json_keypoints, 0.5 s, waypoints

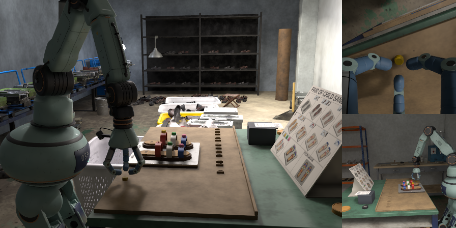R 321 -255 895, 0 0 -100, 76 65 0, 26, tips 0 -21 132, 18 11 133, -18 10 132. Base. Camera 593 -1249 1299, -12 97 -21, 99 12 -1
{"arm": {"points": [321.0, -255.0, 1015.0, 303.9, -270.4, 895.0, 338.9, -240.1, 895.0], "thumb": [0.0, -21.0, 132.2], "index": [18.5, 10.8, 132.6], "middle": [-18.3, 10.4, 132.1]}, "base": [0.0, 0.0, 0.000]}

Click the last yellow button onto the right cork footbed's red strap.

{"arm": {"points": [319.9, -254.2, 991.8, 302.7, -269.8, 871.7, 338.0, -239.4, 871.8], "thumb": [0.0, -21.1, 132.2], "index": [18.7, 11.0, 132.7], "middle": [-18.5, 10.5, 132.2]}, "base": [0.0, -0.1, 0.000]}
